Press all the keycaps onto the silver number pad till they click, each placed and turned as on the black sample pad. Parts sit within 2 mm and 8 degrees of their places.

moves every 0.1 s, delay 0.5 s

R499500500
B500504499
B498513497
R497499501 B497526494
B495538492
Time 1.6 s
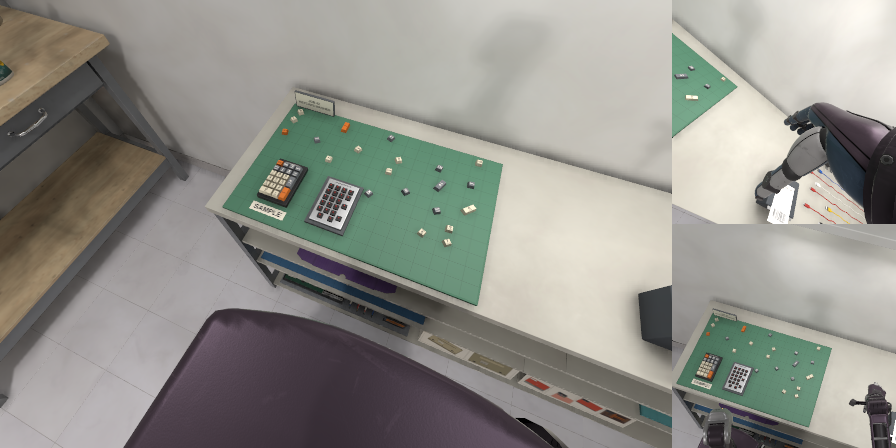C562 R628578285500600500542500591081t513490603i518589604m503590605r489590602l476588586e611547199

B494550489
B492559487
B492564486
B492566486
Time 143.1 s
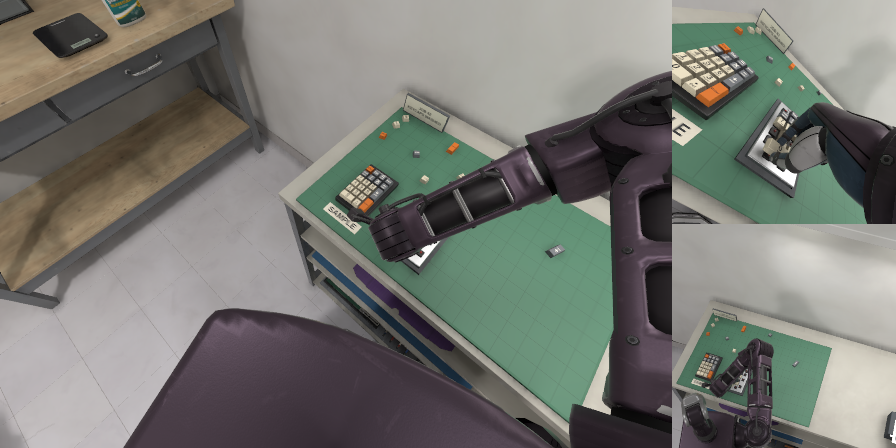C562 R533633313500600500567500574004t513527605i513551606m505537556r492535550l482534546e568544294

Rt500497500i500503500l500500501
Rt500495499i500505499
Rt500495499i499505499m500500502r500500502l500500501
Rt500497500l501499502
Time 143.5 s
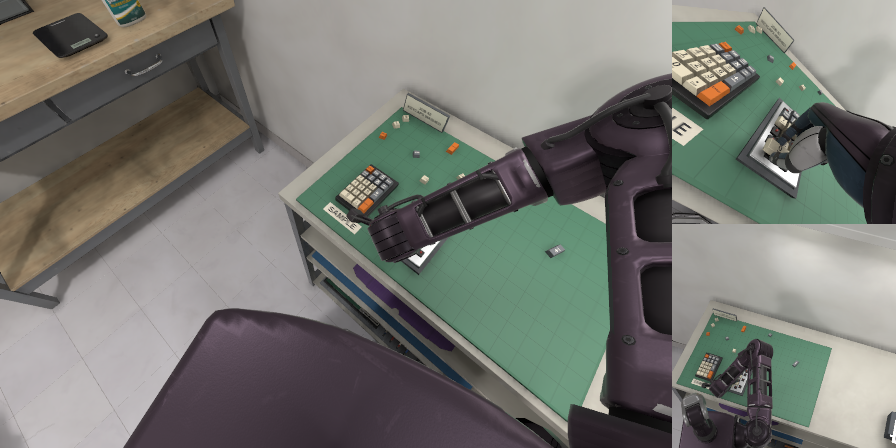C562 R533634313500600500567500574004t513527605i513551606m505537556r492535550l482534545e568545294

Rt500499500l501499502
Rm500500502r500500502l501499502
hold
Ri500499500m500500502l500500502
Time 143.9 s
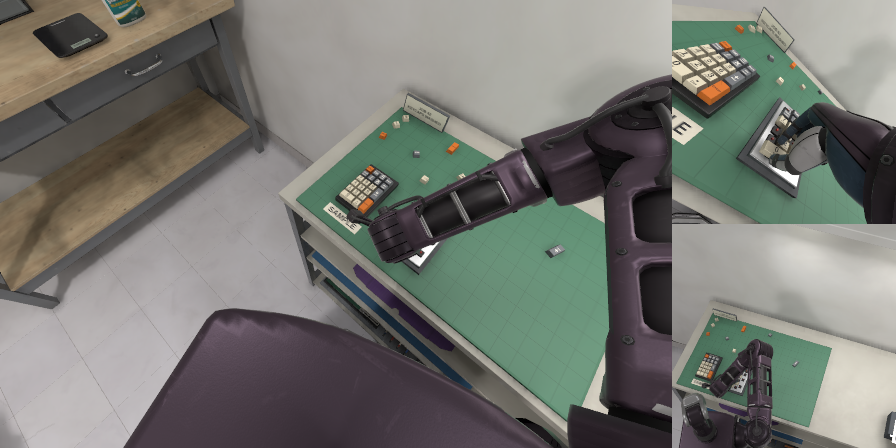C562 R533634313500600500567500574009t512524604i513555605m505537556r492535550l482534546e568546294

Rm500500502r499500502
R499499499499501500500
R498496498498501502500m500500502
R496495494496500504500m500500502r500499501
R493495489493500506500
R493498489493500506500
R495500493
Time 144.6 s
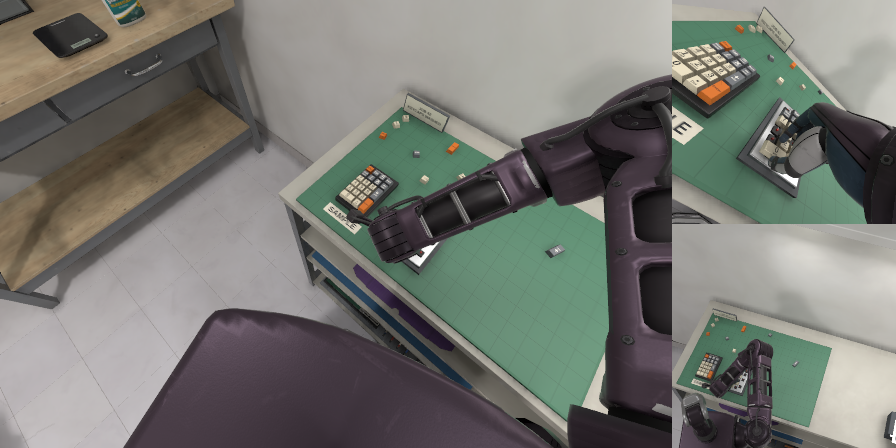C562 R533634313500600500567500574012t512522604i512557605m505536560r492535554l482533550e567546294

R497504498
R499507499
R499508500
R499509499
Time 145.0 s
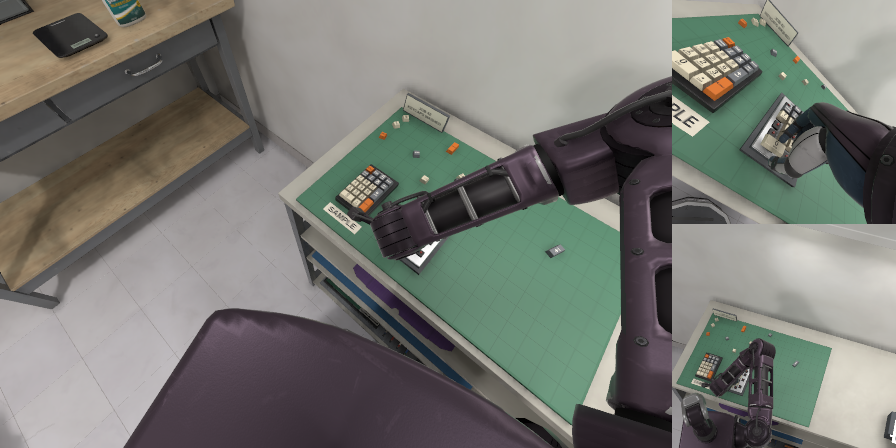C562 R531633310494600493567509573012t512522604i512557605m506536562r491534555l482533550e569544293

R499509499
Ri500503501
Ri500503502
Ri500504502
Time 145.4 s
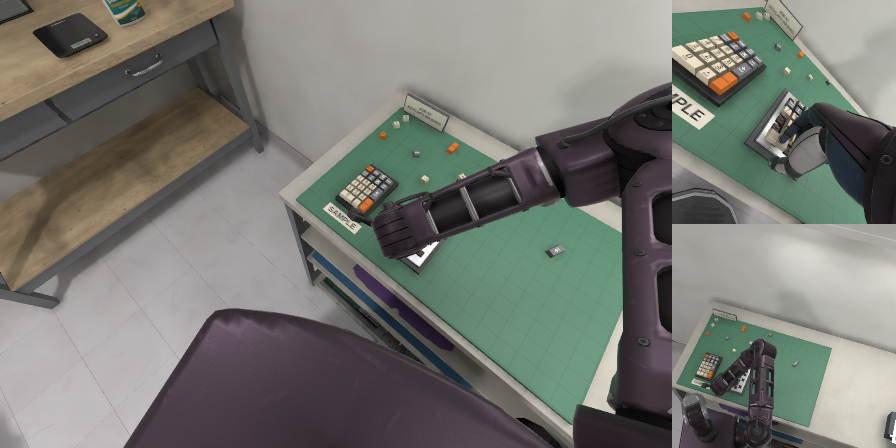C562 R531634309492599492567511573012t512522604i512556605m506536562r491534555l482533550e570545293

Ri499505502
R497506498i499506502
R497500498e498495501
R499493500i499507502
R506493506500501499500i500506502
R514494515502503498500i500502501
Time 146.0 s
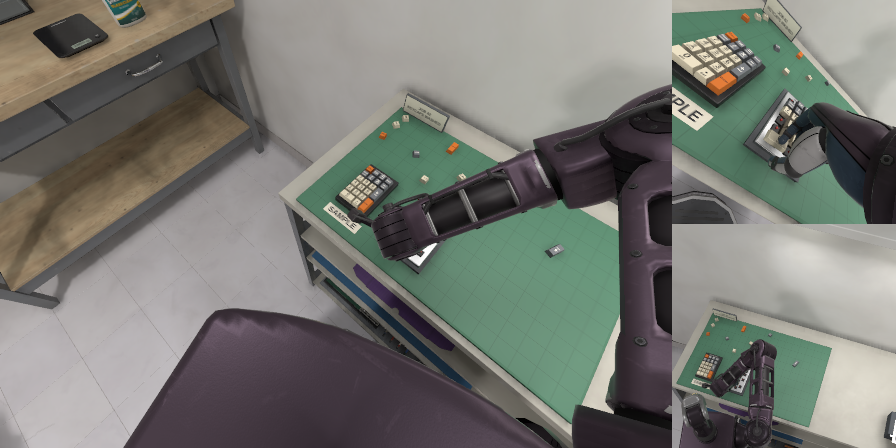C562 R531634310493599493567510573011t512522604i513554604m506536562r491534555l482533550e570546293

R525498526503506497500i500497499
R533499537504508496500e512495494
R539500543504509496500i500497499
R540500544504509496500e514507493
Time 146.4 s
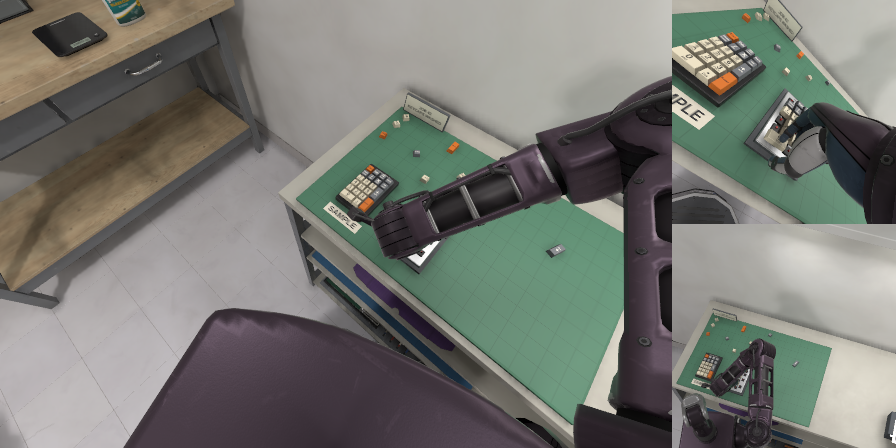C562 R531633309492599492567511573013t512522604i512558606m506536562r491534555l482533550e570544293

R540500543503509497500e512511494
R541500544502509497500e508512496
R540502544502509498500e508518496
R540504545501509499500
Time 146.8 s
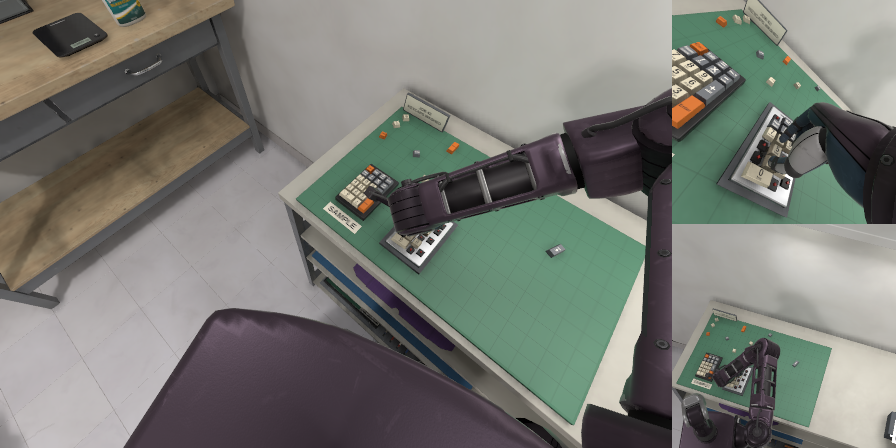C562 R541632321496600496573506568013t512522604i512558606m506536562r491534555l482533550e573542291

R541506544501509500500e501532499
R539505542501509500500e492529504
R532505533501507499500
R521503524501505499500
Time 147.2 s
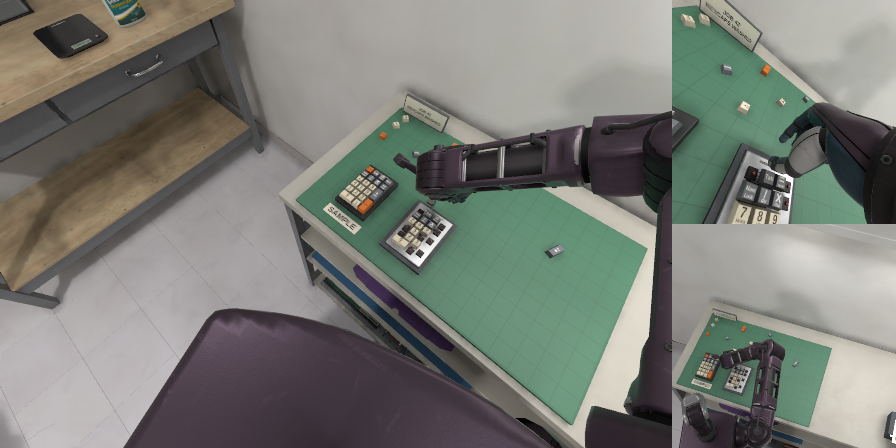C562 R557633338499600499581501559012t512522604i512557606m506536562r491534555l482533550e577545289

R510502513
R503500505
hold
R499500499
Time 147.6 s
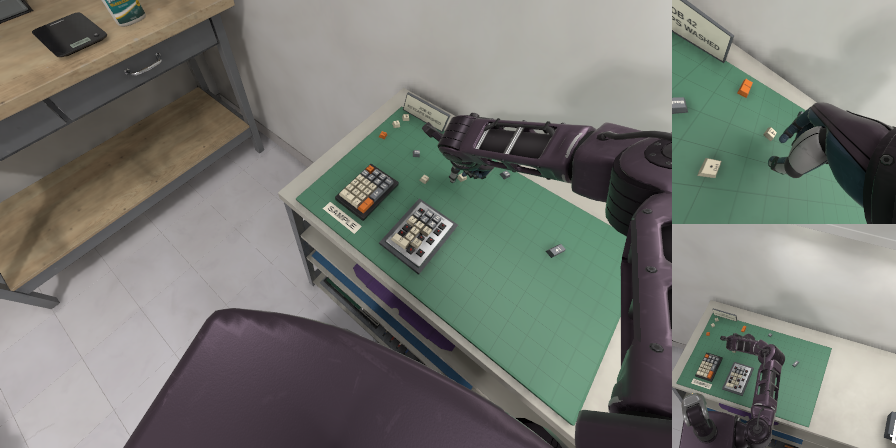C562 R573634354499600499587501548012t512522604i512557606m506536562r491534555l482533550e578555289

hold
hold
hold
hold
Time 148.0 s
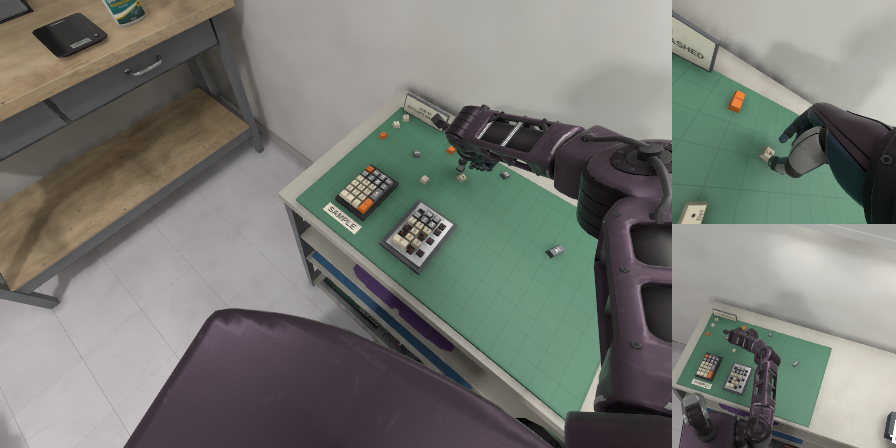C562 R577635359500600500589500546012t512522604i512557606m506536562r491534555l482533550e574559290

hold
hold
R498499500
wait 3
R499510499500499500500
R500519499500498500500e498519497
R500519499e498521497
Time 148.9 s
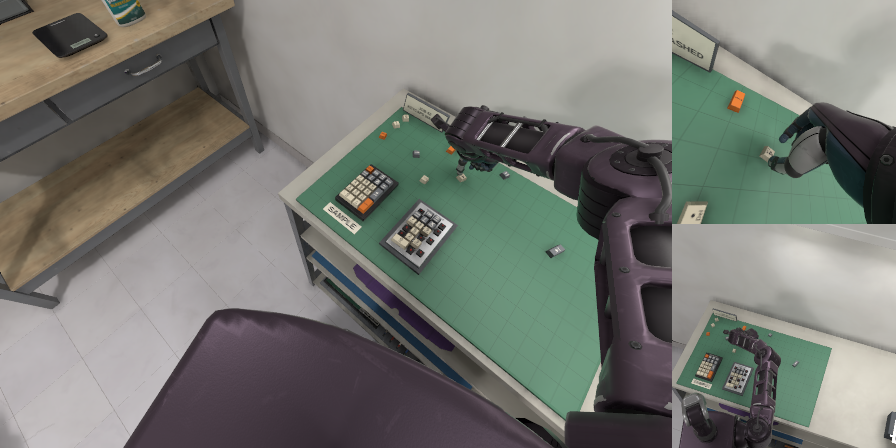C562 R577635359500600500589500546012t512522604i512557606m506536562r491534555l482533550e574559290

R500512500t500504500i500494500e499516496
R500505499e499508500
R499502499t500504500i501494500
Rt500503500i501493500
R499500500t500504500i501494500
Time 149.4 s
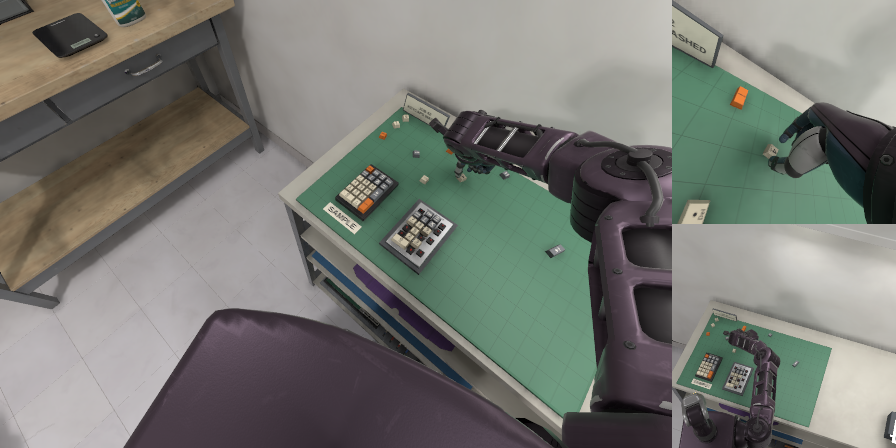C562 R577639359500600500588500547012t512522604i512557606m506536562r491534555l482533550e573563290

R499500500t500502500i500496499
Rt501506498i501494497m500500498r500500498l500500498
Rm500500497
Rt501509498i501492498r500500497
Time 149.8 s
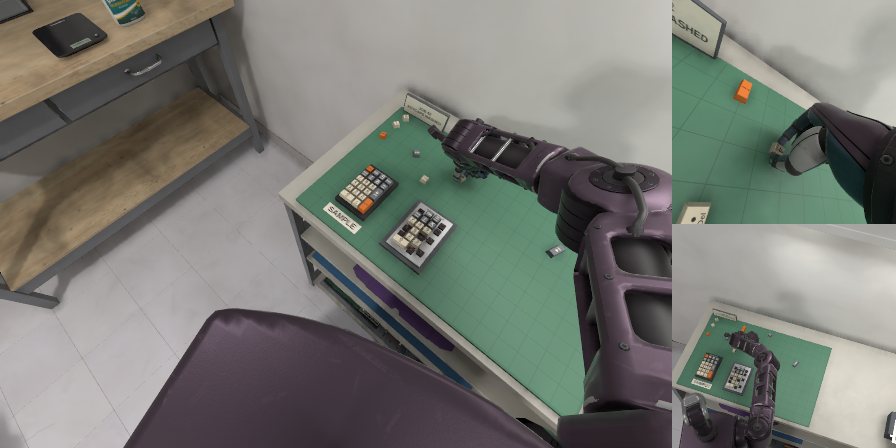C562 R577642359500600500588500547006t512525604i513552606m506536562r491534555l482533550e573567289

Rm500500497l501500498
R499494499
R499486499t501507498m500500498r500500498l501500498
R497482497500496500500
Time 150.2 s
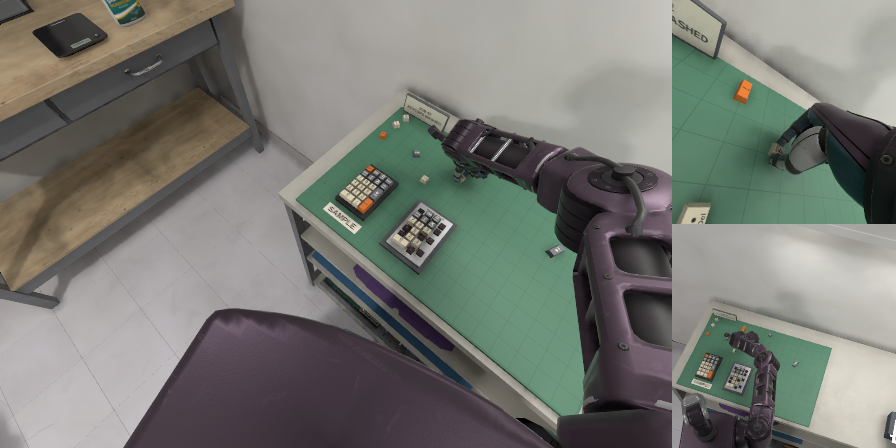C562 R577642359500600500588500547005t512525605i513550606m505536562r491534555l482533550e573567289

R491486493500490500500
R484491486500480500500m500501499r500501499l500501499
R476493479500470500500
R471492473500462500500e531480480
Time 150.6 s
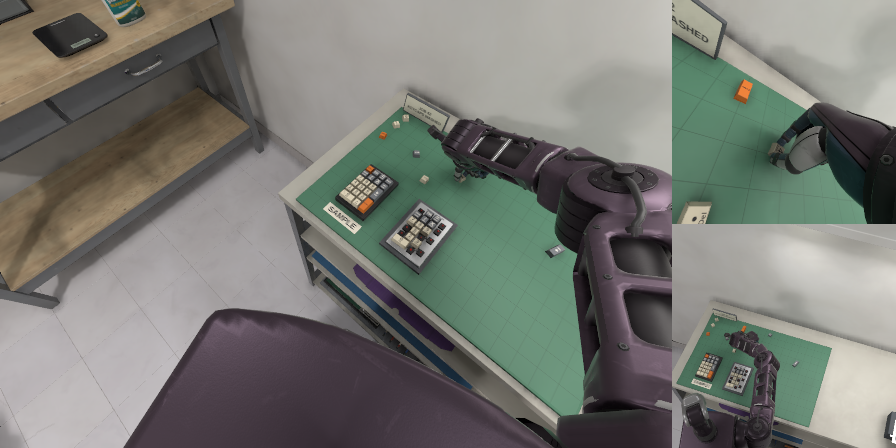C562 R577642359500600500588500547004t512526605i513550606m506536558r492534552l482533547e573566289

R468491471500459500500e528480480
R468492471500459500500e523482482
R467492471499459500500e521484481
R468493471499459500500e516486485
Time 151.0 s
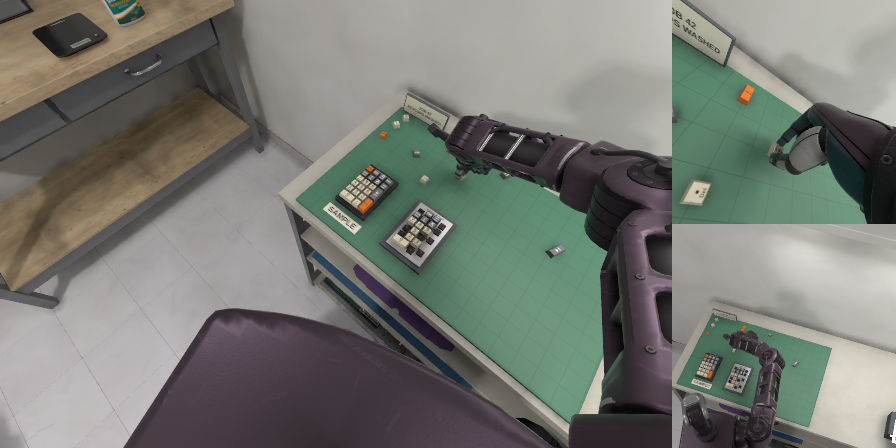C562 R574637357500600500582500558004t512526604i513549606m506537557r492534551l482533546e579561287

R468496471499459501500
R468500471499459501500e512496487
R468499472500458501500
R468499472500458500500
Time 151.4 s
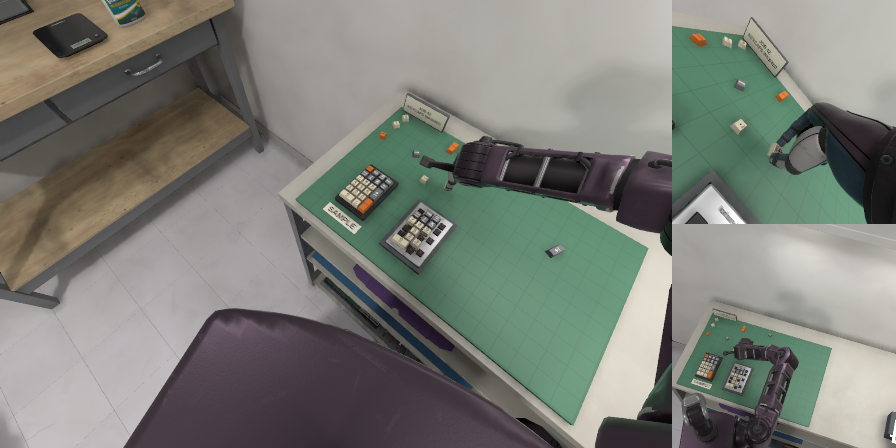C562 R563634347500600501542499591005t512526604i513549606m506537556r492534550l482534545e590554280

R468500472500458500500
R471501475500463500500
R478502480500471500500
R486502488499482500500
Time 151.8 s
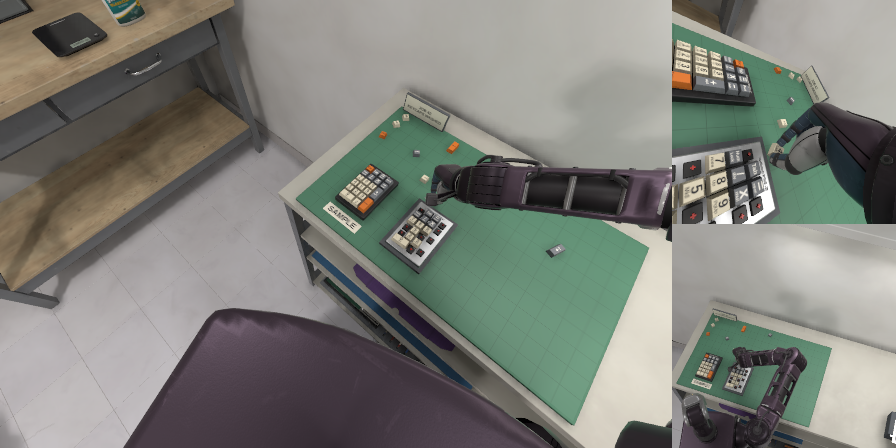C562 R552632335500600500490500599005t512526604i513549606m506537556r492534550l482534545e595550274

hold
R497501499
R499500500500500500500
hold
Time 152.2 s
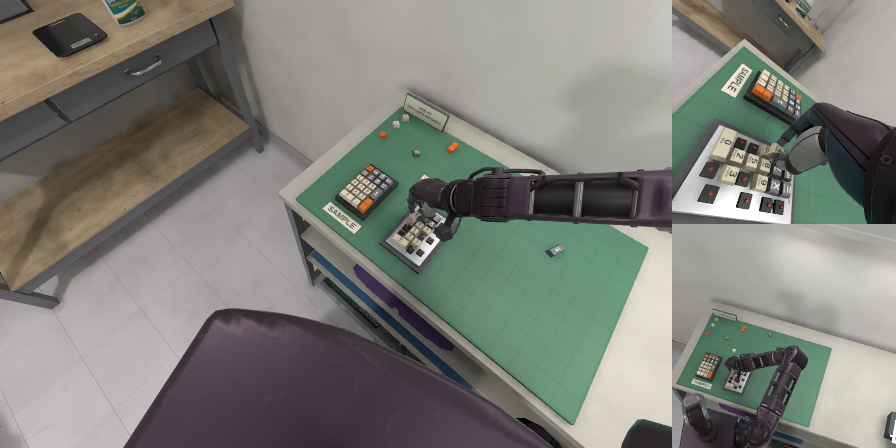C562 R540632325500600500440500580005t512526604i513549606m506537556r492534550l482534545e594544275

hold
hold
hold
R499501499
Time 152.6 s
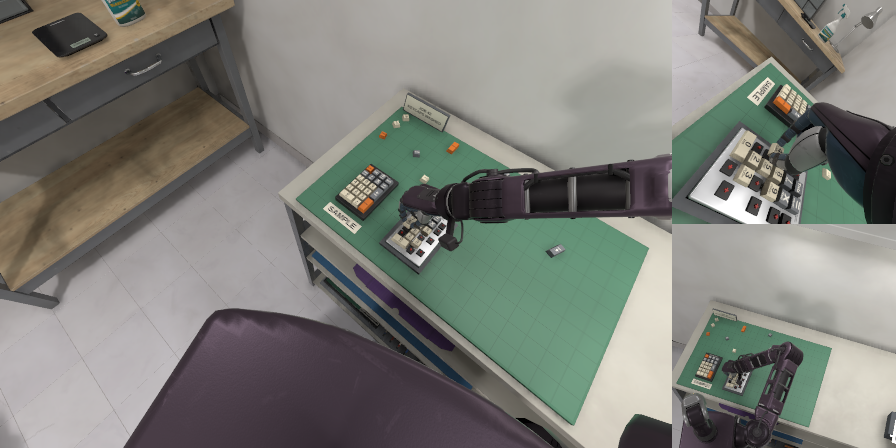C562 R537633322500600500428500570005t512526604i513549606m506537556r492534550l482534545e592541278

R500502499
R500503499500499500500
R499502500t501506499i501494498
R498502500t500502500i500498500
Rt500499500i500501500
Rt500497500i500503500
R499500499t500495499i499505499
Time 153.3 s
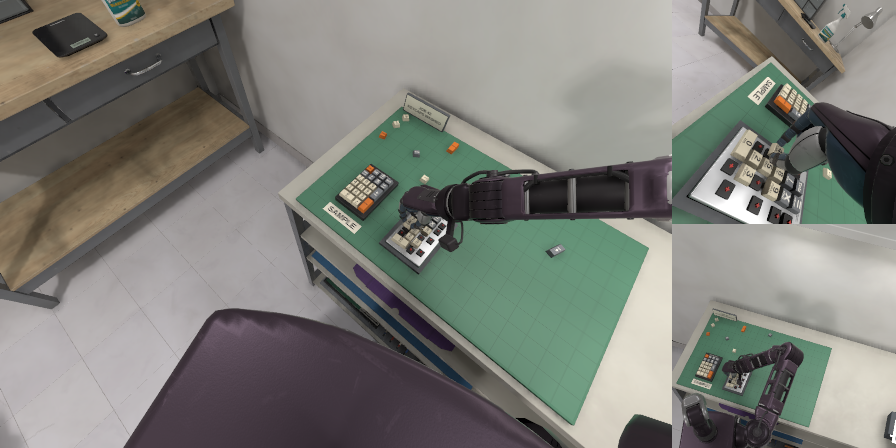C562 R537633322500600500428500570005t512526604i513549606m506537556r492534550l482534545e592542278

Rt500494500i499509499m500499503r500500502l500500501
Rt500498500i499506499r500499503
Rt500501500i500503500m500499503
Rm500499503r500499502l500500501
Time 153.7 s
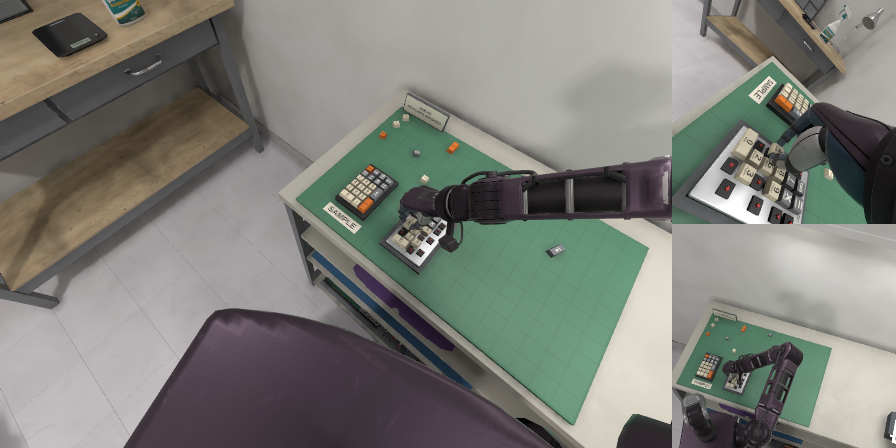C562 R537634322500600500428500569006t512525605i513550607m506537556r492534550l482534545e592542278

Ri500499500m500500502r500500502l500500501
Rm500500502l500500501
Rl500500501
R499498499500500499500r500500501l500500501
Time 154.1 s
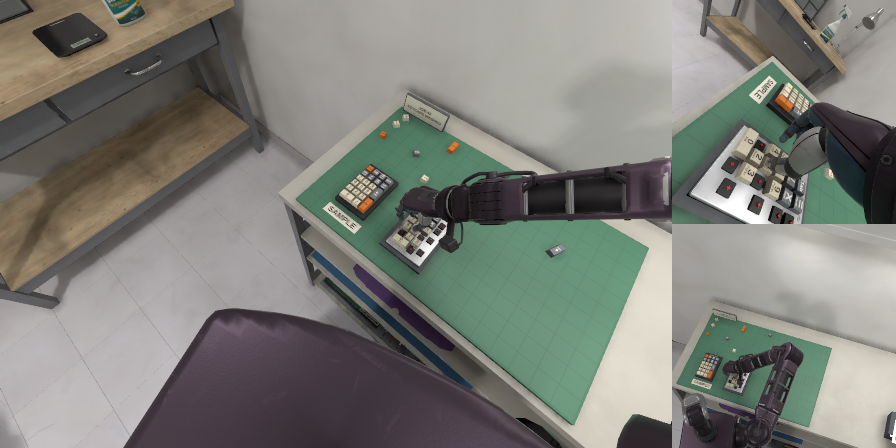C562 R537634321500600500428500569014t512520605i512558605m506536559r492534552l482534546e592542278

R500496498498500498500m499501501l500500501
R504495496496500495500l501499502
R509495493494500493500
R509497492494500493500
R506499494
R501503498
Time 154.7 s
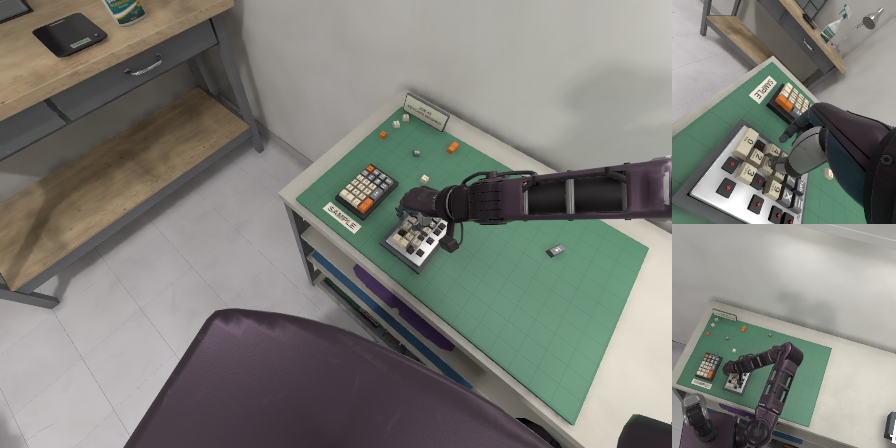C562 R537634321500600500428501569012t512522604i512557605m506536562r492533555l482534548e592542278

R499506499
R499508500
R499508500
R499508499
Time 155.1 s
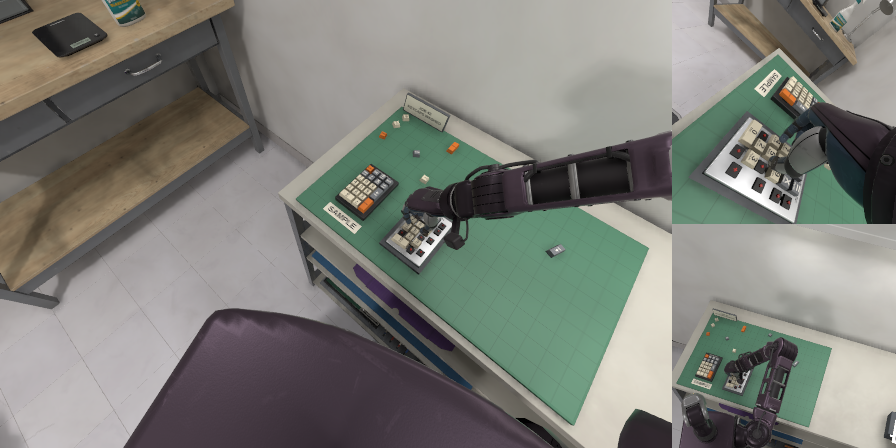C562 R541632319508599493428511569012t512522604i512557605m505537562r492533555l482533549e587534281

Ri500502501
R500507498
Ri500504501
Ri500505502
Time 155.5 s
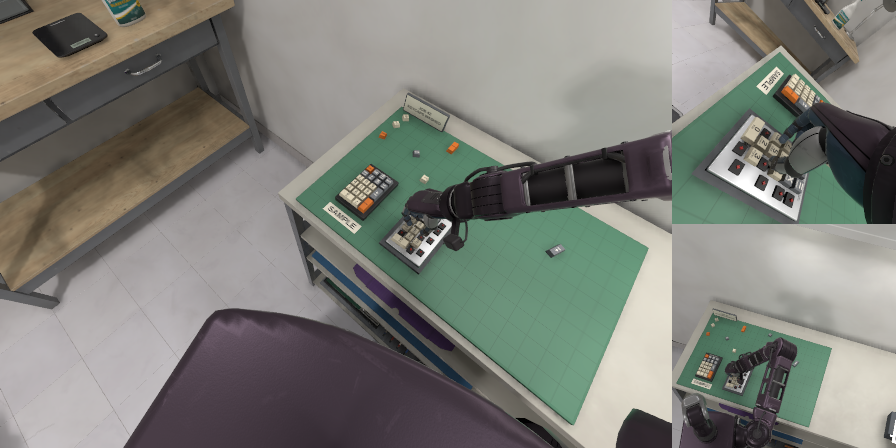C562 R541634319508599492428511569012t512522604i513556605m505537562r492533555l482533549e586535281

R500505498t500494500i500512501
R500499498t500491500i500518501
R501493498498501499500i500520501
R507492498500506500500i500519501e512499489
R516495498502513501500i500505500e528513476
R531499495503523503500i499495500e547532456
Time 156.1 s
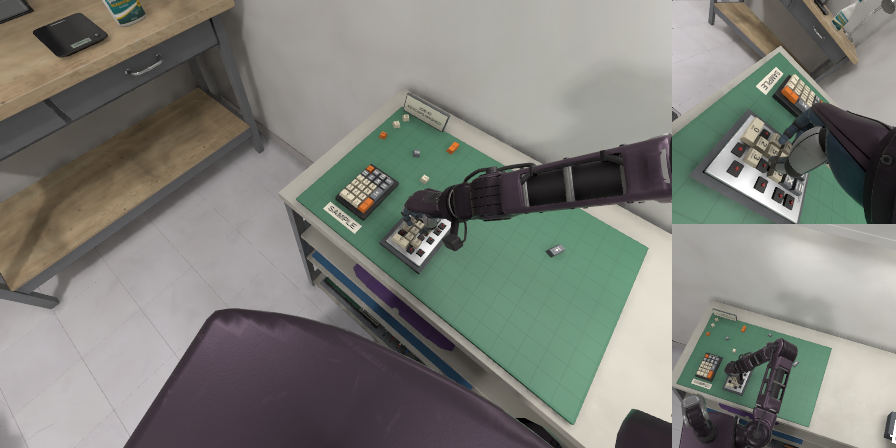C562 R541634319508599493428510569011t512522604i513554604m505537562r492533555l482533549e587536281

R544499493503531503500i499492500e550543442
R551499492503536502500i500494500
R552500492504537501500e532538440
R550501493504537500500
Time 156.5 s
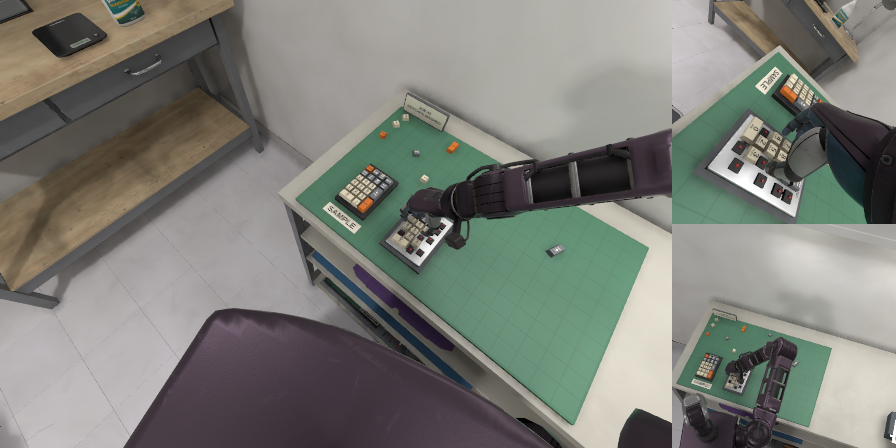C562 R542632319508599492430511570029t512514604i513573606m505537562r492533555l482533549e587534280

R549502493504536500500i500499500
R550503493504537499500
R550503494503537499500
R550503494501537499500e503507484
